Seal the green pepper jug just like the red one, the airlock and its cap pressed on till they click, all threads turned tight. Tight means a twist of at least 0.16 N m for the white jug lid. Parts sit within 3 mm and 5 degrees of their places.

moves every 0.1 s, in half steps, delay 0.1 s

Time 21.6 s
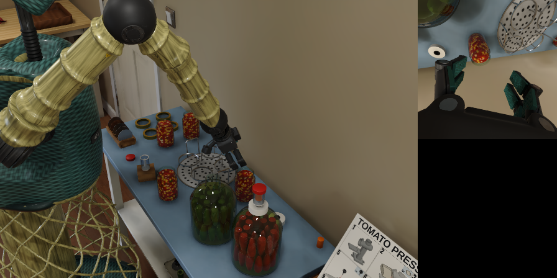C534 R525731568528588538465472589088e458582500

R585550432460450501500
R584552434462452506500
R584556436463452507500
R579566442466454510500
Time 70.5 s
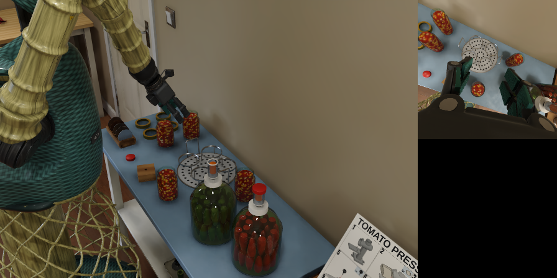C534 R466701598539588528564496423068e430559509

R430556569502470504500
R433564560502470504500
R435572555503470503500
R438578552501472501500
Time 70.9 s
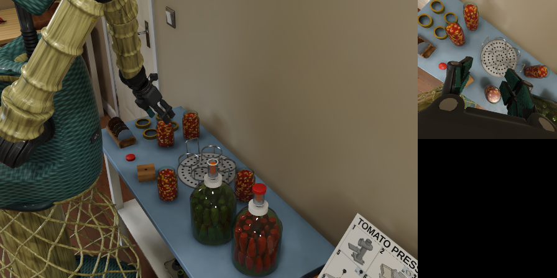C534 R451714613530589536579498439068e445569521

R438580552501472501500
R439578550504472501500
R445570544504476501500
R450564538504478501500e566596540
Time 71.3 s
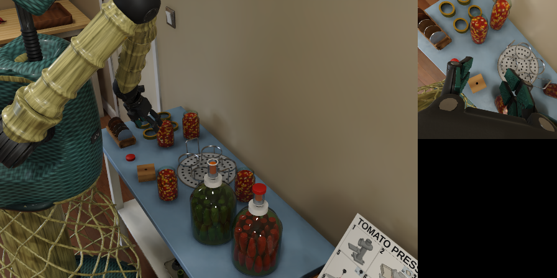C534 R437731624521588542590499457068e462589534

R452562537503480500500e577616523
R455562537503482500500e584638513
R456562535503482500500e577646512
R456562535504484498500e565650512
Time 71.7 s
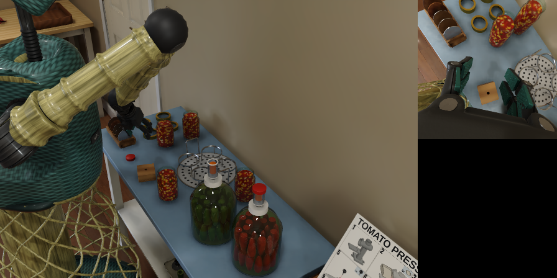C534 R427745632514588546595500470068e478616539

R455562537504484498500e554652512
R457562537503486500500e544656508
R463564534503488500500e535656503
R467564532504488498500e524652501
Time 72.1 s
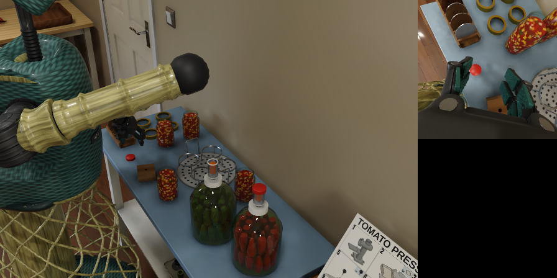C534 R418759640509587549598500482068e488650542

R477556525503490500500e514636491
R491546516
R499528507501498499500
Re502542486
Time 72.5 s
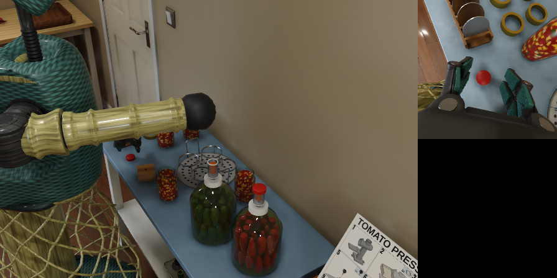C534 R414770645506586551599500487068e489669542

R497502500500500500500
R499500499
hold
R500504503
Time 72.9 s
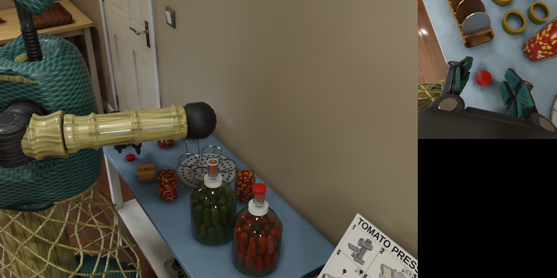C534 R414771645507586551599500488068e490674539

R500512503e501532490
R500520506e499562483
R499528507e498572482
R499528507e495570482
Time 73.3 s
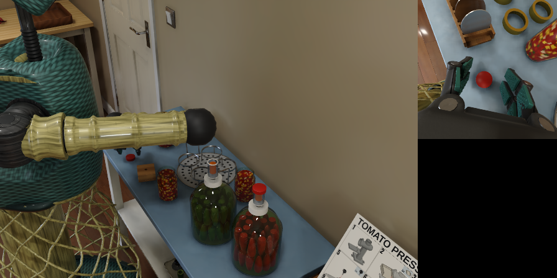C534 R413774646506586551599500488068e490685537

R500522506e494556486
R500512503e498534487
R500504500e498512496
hold
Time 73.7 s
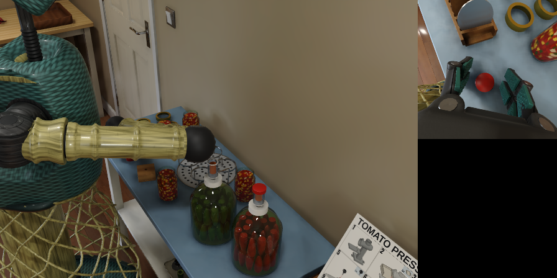C534 R413778647506586551599500488068e489693534

R499500499500500500460
R500500500500500500460
R500500500500500500460
R499500499500500500460
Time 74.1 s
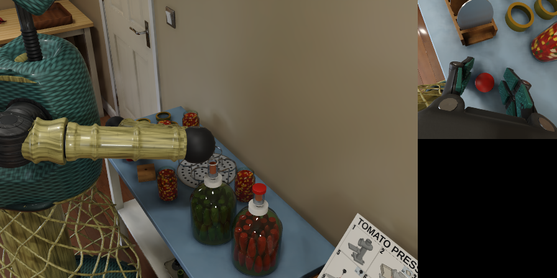C534 R414778647507586551599500488042e489693535

R499498499500500500490
R500500500500500500490
R500500500500500500490
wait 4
R501482499e501512484
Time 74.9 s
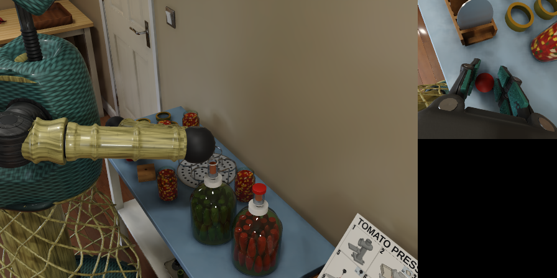C534 R413778647507586551599499488039e489693535

R507464493
R522448477500506503500
R540430463499510501500
R551424457497512503500
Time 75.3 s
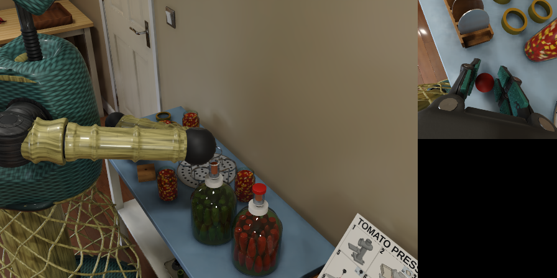C534 R417769644507586551599500485039e491687527

R556426454496516502500
R561426450496520502500
R563428447496522502500
R565430445494522503500
